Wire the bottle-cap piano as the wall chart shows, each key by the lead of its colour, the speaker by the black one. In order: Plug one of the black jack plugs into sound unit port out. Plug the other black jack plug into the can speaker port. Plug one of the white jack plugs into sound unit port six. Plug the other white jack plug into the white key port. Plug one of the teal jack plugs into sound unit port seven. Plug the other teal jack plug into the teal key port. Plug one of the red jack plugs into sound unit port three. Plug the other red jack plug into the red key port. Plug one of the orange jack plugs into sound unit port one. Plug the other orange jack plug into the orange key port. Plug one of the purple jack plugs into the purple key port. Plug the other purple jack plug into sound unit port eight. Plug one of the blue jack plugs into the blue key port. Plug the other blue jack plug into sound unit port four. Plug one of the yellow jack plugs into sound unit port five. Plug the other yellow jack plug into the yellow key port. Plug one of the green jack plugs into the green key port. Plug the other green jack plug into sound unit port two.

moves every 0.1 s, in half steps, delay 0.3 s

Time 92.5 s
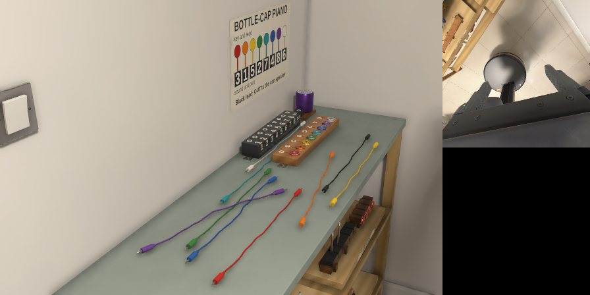C523 R661597503499600500587501550110e646506426

hold
B502498502
B506494506
B511487511
B517480516
B523475522
B529469527
R500500502 B533464531
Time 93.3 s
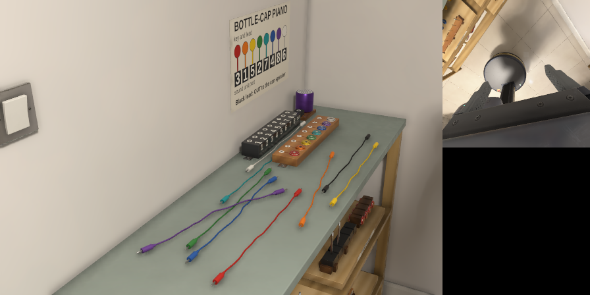C523 R660597508499600500586500552110e647506430

B537461535
B540457539
B543454541
B545452543
B548450545
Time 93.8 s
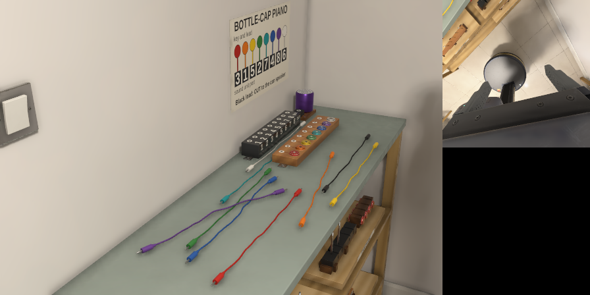C523 R653597533499600500579501561110e649506453

B548450545
B548449545
B547451544
B545453543
B542455540
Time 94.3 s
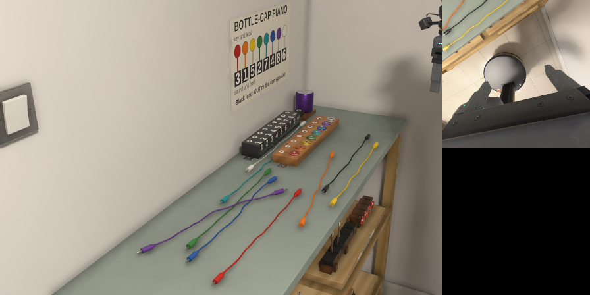C523 R639597568499600500568501574110e648506487

B539458537
B535463533
B531467529
B525472525
B520477520
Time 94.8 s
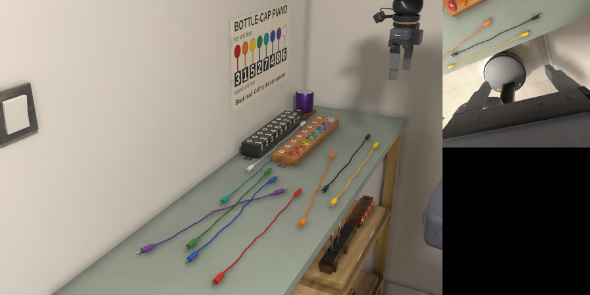C523 R620597598499600500555501583110e641506520

B515484515
B509490509
hold
hold
hold
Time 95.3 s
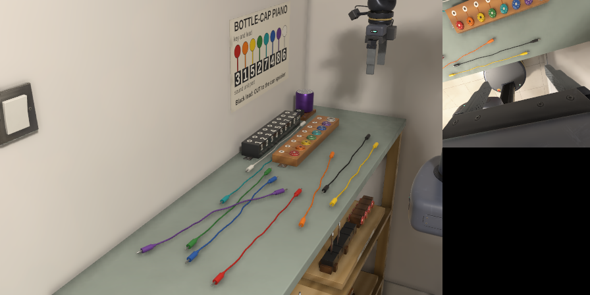C523 R609597611499600499549501587110e636506537

hold
hold
R500504500
R500514500e500514500
R500526498e500530498
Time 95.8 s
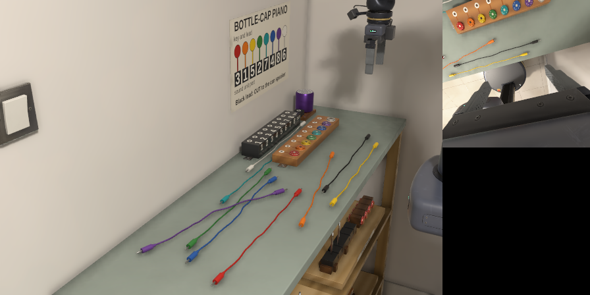C523 R609597611499600500549501587110e635506538

R500538498e500540498
R500548500e500542502
R500550500e499542504
R502544500e500540502
R502540498e500540500
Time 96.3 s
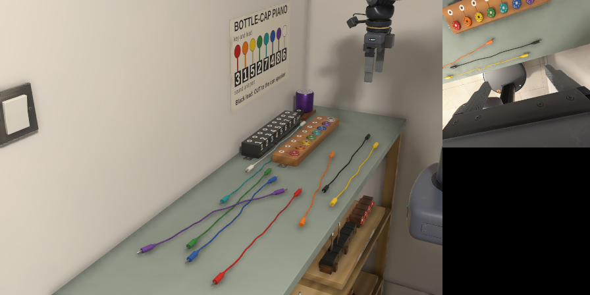C523 R609604611499600500549501587110e635511538

R500538498e500540500
R500538500e500540500
R500538500e500540500
R500540500e500540500
R500540500e500540500
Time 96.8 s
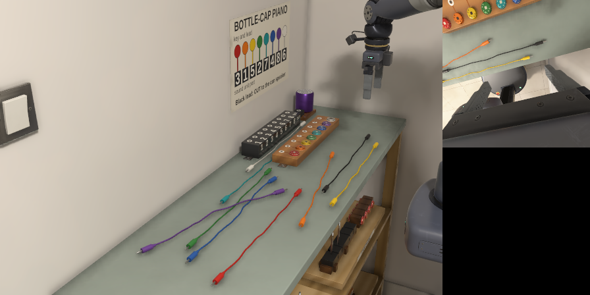C523 R609617611499600500549501587110e635522539

R500540500e500540500
R500536498e500540498
R500532498e501540496
R500522500e501536496
R500510500
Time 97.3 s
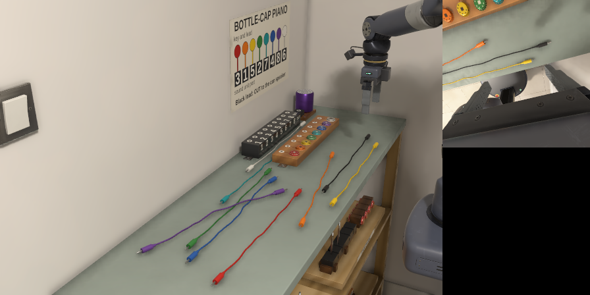C523 R609628611499600500549501587110e635533539

hold
hold
hold
hold
R489504484492514498485
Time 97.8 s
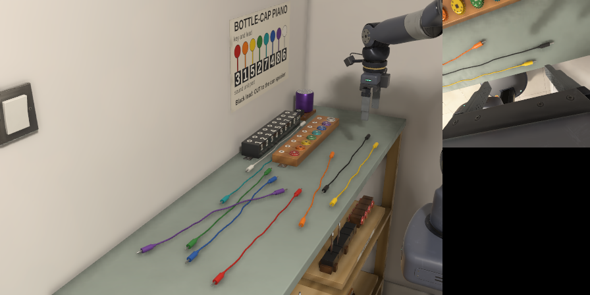C523 R609632611499600500549501587110e635540538

R478508467483528494470
R473508462479532494500
R473508462478532496466
R473508460480532496500
R471508460481532494469
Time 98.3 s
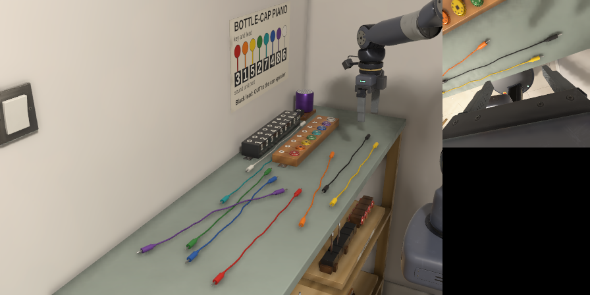C523 R606633607501600491560506580095e634541539

R471508460479532494500
R473508462478532496472
R471508462478532496500
R471506463480530496475
R471506463480530496500
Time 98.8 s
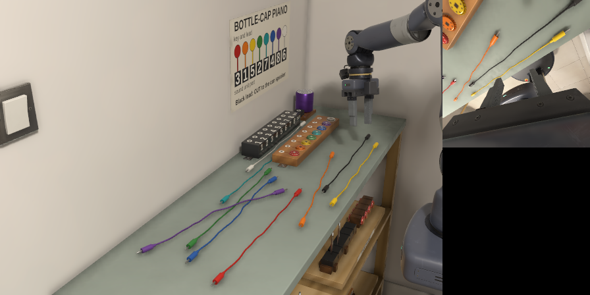C523 R598635596501596472582515556050e631542543

R471506462480532496500
R471506462479532494500
R471506462479532494500
R469508463480532496500
R469506463480532496500
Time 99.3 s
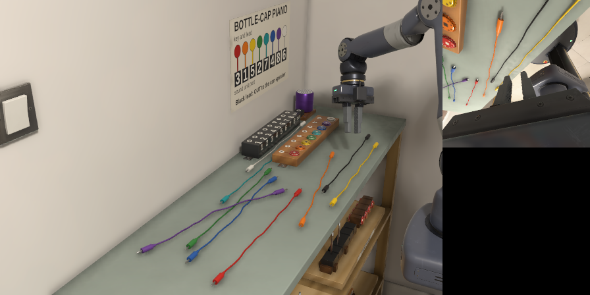C523 R590637585495589455595518525021e628544546

R471506463480532496500
R471506463480532496500
R469504463478532496500
R468504465478532496500
R468506465480532496500
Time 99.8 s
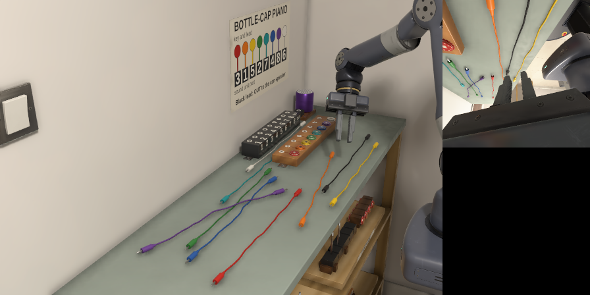C523 R581639575483579441599515492021e626545548

R468506465481532494500
R468504465481532494500
R471504470482530496500
R484502480488518498500
hold
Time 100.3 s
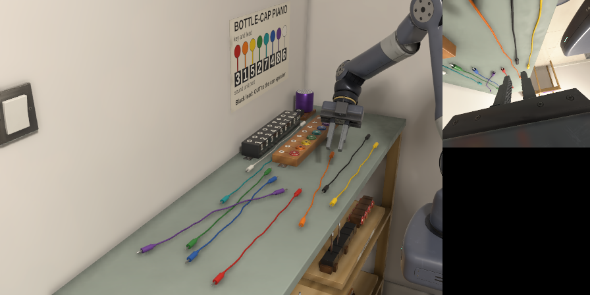C523 R573640565469569434592504461021e624545548

R500500500
hold
R499502496
R496520481
R491540464500500502500
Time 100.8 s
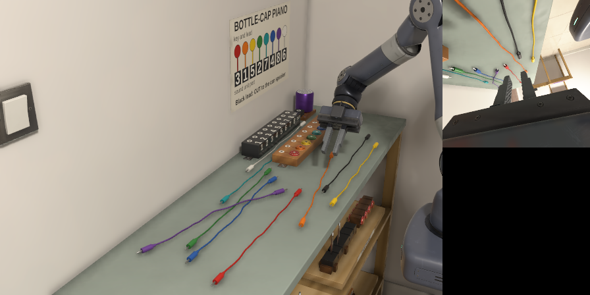C523 R569641562463565433587499451021e624545548

R489548455
R490546457
R491542462
R490540467
R491534474
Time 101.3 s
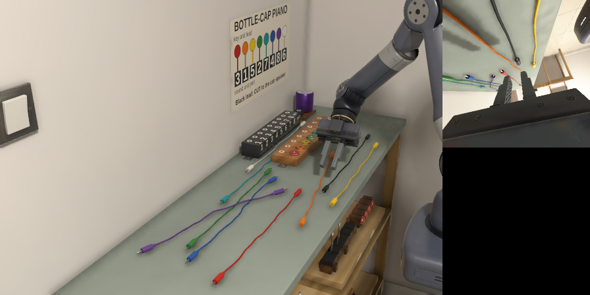C523 R567649554462564433587500451021e621546549

R494528480
R498516489
hold
R500502498500500500479
hold
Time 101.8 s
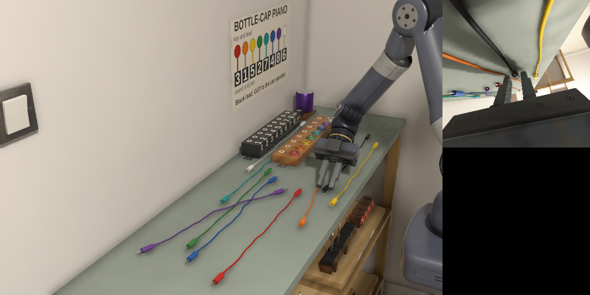C523 R565659546462564433587500451021e615549551

hold
hold
hold
hold
R504498501
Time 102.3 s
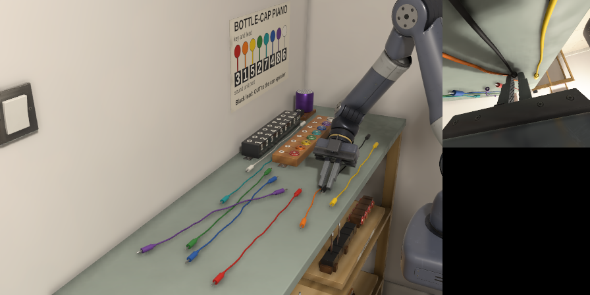C523 R565659546461564433587501450011e615549551

R504478511508494500500
R503458525516490503500
R502450541522484504500
R501456553525482505500
R501466564527480507500
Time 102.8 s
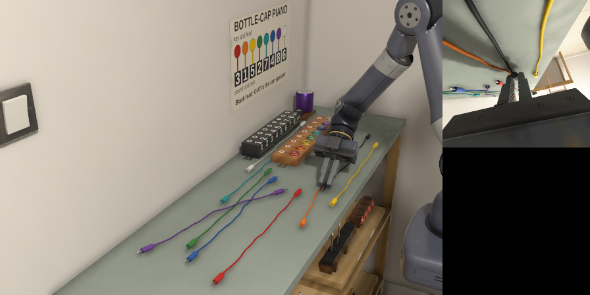C523 R565656548463566435588503453011e616548550

R500476571529478508500
R499486575529478508500
R500490582529478508500
R500492582529480506500
R500490582531478506500
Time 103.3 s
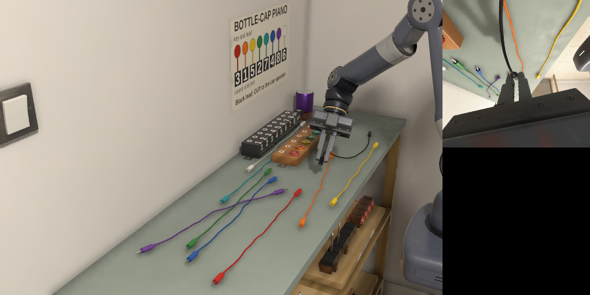C523 R565646565469579447594519473011e622545545

R500490580529478508500
R500490582529478508500
R500490582529480506500
R498490581531480506500
R498490581531478508500
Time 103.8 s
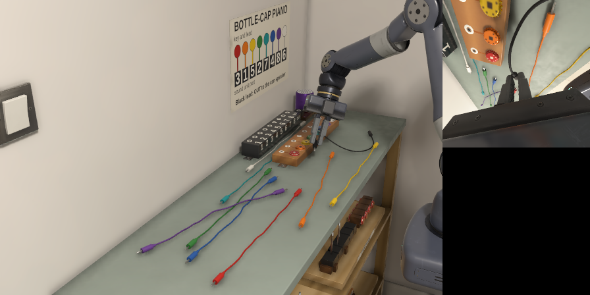C523 R564644587472589464595530500011e621546549

R500488582529478508500
R499488584529480508500
R498488581531480508500
R498488579531478506500
R496488579529478506500
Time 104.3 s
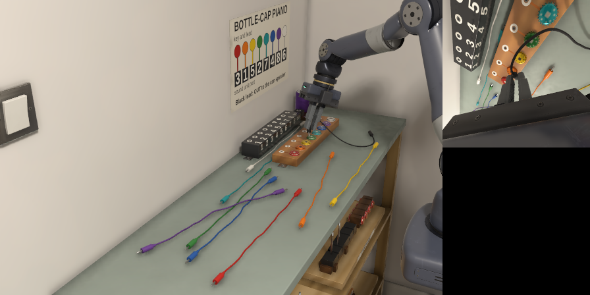C523 R563641610470594484590533528011e620549554

R498486581529480508500
R498486581531480508500
R496486581531478508500
R496486581529478508500
R496484581529480508500
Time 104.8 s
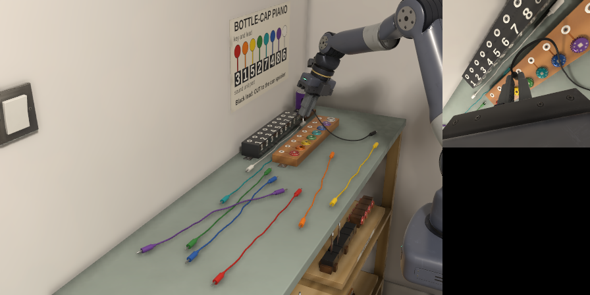C523 R562638633464593504579528554011e620552560

R496484581531480508500
R497486577531478508500
R493488574529478508500
R487496567527482507500
R481504555525484505500
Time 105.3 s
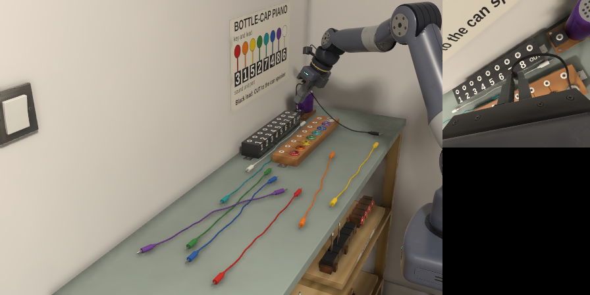C523 R560634655455587521564515575011e620557568

R482518537520488504500
R483528521513492505500
R490520508
R498506500502498500500
hold
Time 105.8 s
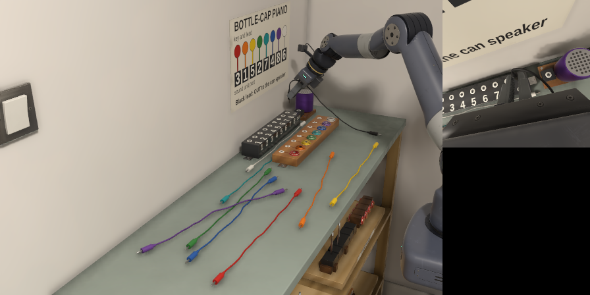C523 R556636670446578532551501586011e619565576

hold
hold
hold
R500496498
R501496496
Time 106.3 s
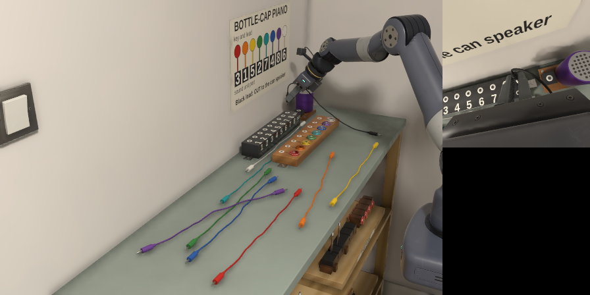C523 R555638671445577532550499587011e618566578

hold
hold
hold
R502510498
R502524498
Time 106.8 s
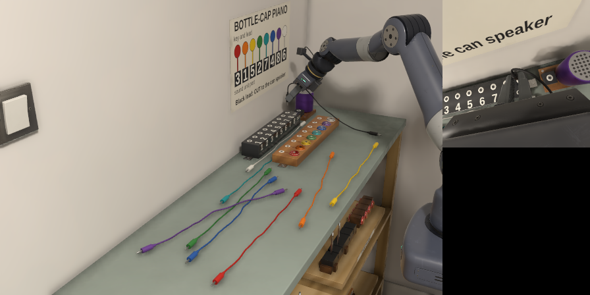C523 R555638671445577532550499587011e618566577

R502526498
R502518498
R500514498
R500516498
R500520498
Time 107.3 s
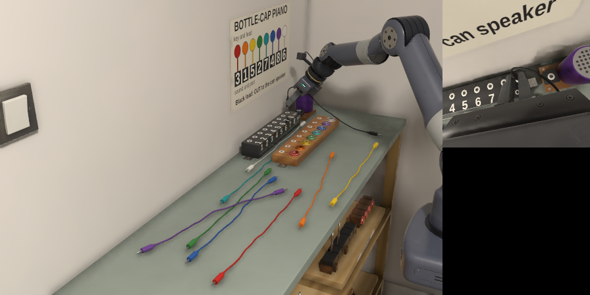C523 R555642670445577532550499587011e618567578

R500524498
R503530496
R503530496
R503528496
R500516498
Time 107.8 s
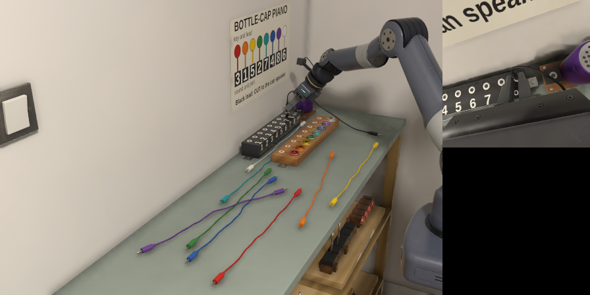C523 R555647671444576533550499587011e617568579

R501506496
R503498496
R503496496
hold
hold
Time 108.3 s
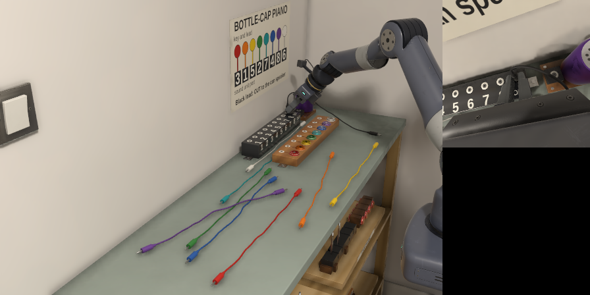C523 R555648671444576533550499587011e617569580

R503496496500500500510
R503496496500500500509
hold
R500496498
hold
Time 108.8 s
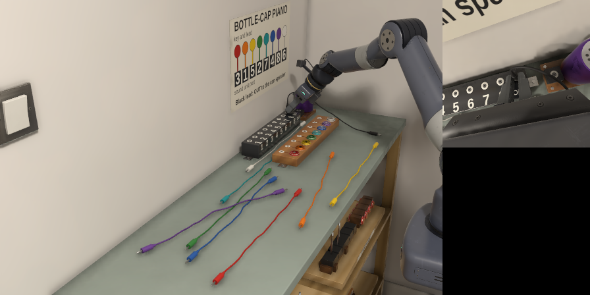C523 R555648671445577532550499587016e617569580

hold
hold
R518474489
R535448478498500498500
R542436474497500493500
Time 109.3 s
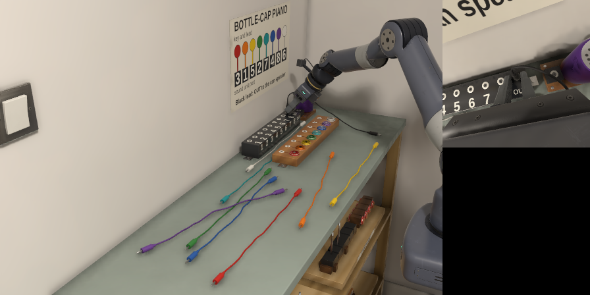C523 R555648670445577532550499587020e617569580

R540442473494498489500
R542450474491498482500
R544462474486498477500
R546472473483498472500
R551482469484498468500
